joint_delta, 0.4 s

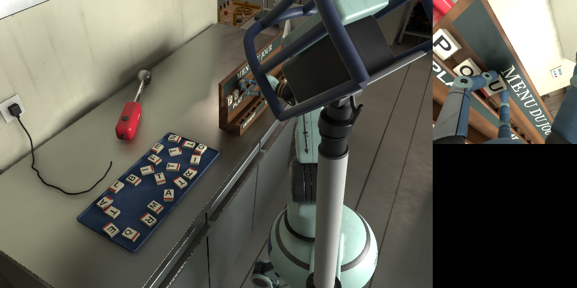R joints 80 44 106 114 85 -88, 296 -544 183, 97 -24 -1, -21 -86 47, 93, tips 0 -24 147, 98 57 127, -23 13 147. Torso joints 268. Base. Camera 24 723 971, 22 -72 -66, -96 -29 -1

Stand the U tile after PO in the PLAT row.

R498502501503503483485t500506498i500500500m507492497
